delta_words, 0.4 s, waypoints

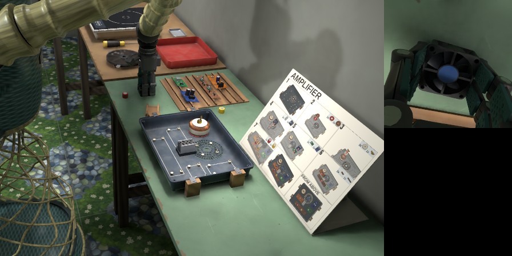R -116 799 1464, -1 100 0, -32 0 95, 59. Base. Camera 822, 4 55 83, 100 -8 0

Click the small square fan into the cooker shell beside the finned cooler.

R up 5 tipaway 0 close 14 B500500500
